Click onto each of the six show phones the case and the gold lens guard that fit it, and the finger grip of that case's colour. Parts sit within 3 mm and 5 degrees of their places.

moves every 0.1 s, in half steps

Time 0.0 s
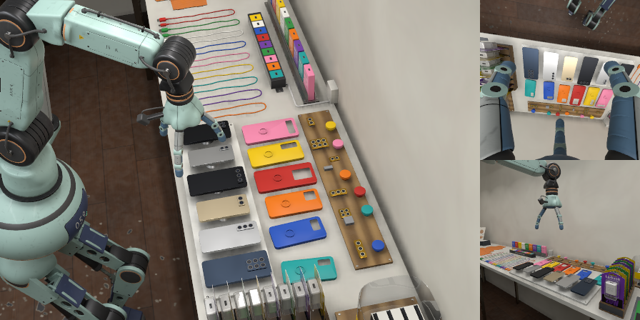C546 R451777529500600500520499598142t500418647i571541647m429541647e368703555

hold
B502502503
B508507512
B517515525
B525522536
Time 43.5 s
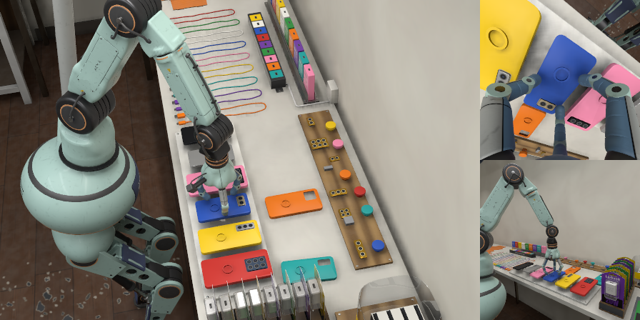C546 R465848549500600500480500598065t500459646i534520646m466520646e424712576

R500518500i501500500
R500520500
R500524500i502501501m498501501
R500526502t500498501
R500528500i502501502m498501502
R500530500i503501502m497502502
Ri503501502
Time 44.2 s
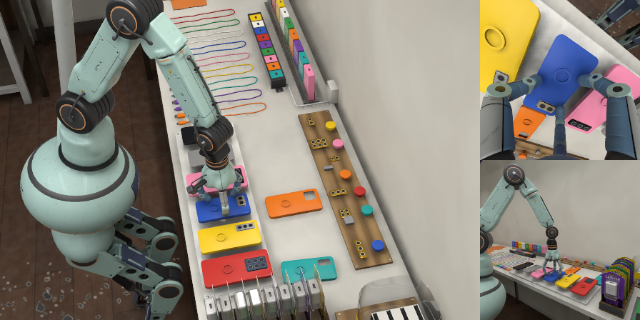C546 R465850549501600500480501598065t500459646i535520645m465520645e426713575

Rt500497501
Ri503502503m496502503
Ri504502503
Rt500496502
R500528500t500494502i507503503m493504503
R502512500t500493502i507504503m492504503
R506496502t500492501i508504503m491505502
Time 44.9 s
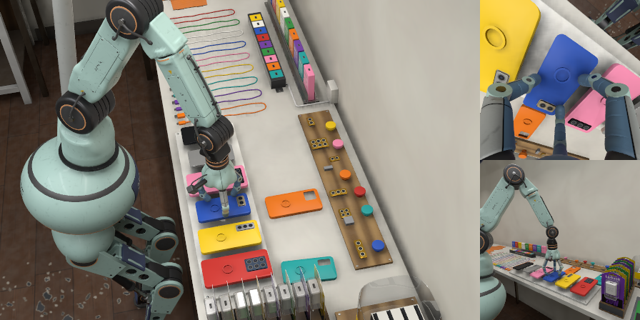C546 R465849549500600500480500598070t500455648i536521647m464521647e425713575

R524480507i509505502
R547468514500502500500t500497499i508505500m491505500
R573476521t500487499i512507498m488507498
R593490524500502500500t500481499i515509498m485509498
R601498526500504500500
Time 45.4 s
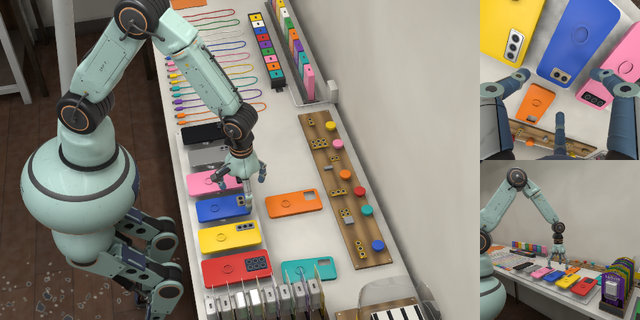C546 R483844554500600500482500598110t500437647i555531647m445532647e429715577

R601502528
R599508528500504498500m498501500
R595516526t500511500i495497500m506496500
R587532525500502498500t500517500i490494500m511493500
R575544521500502498500t500500501i501501500m498501500
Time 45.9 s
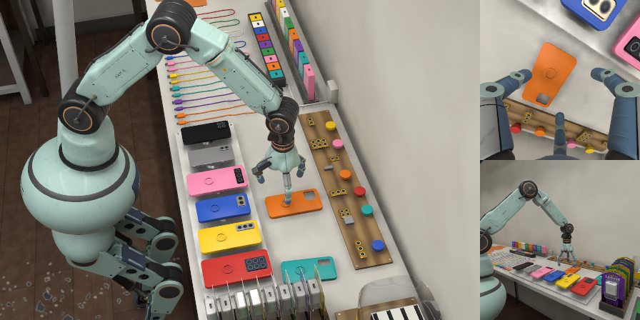C546 R508850561500600500485500599100t500445647i552530647m449529646e444727579

R551540512t500490500i505503500
R528526507
R512516504t500495499
R504508502
R498504500
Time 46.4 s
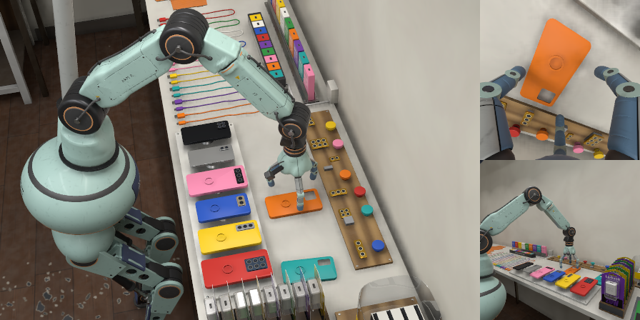C546 R514855563500600500485500599119t500433646i558534647m441534646e450734579

R498502498
hold
hold
hold
R496502496
R494506490500498502500
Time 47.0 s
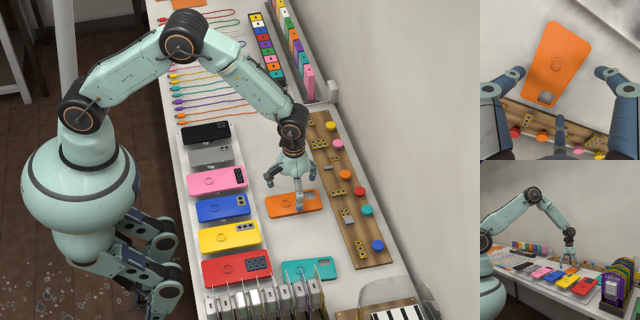C546 R514856562500600500485500599119t500433646i558534647m441534646e450734578

R491512486
R493518486500498500500
R496520492
R498520498t500509500i495497500m506497500
R500518500t500515500i490494500m511494500
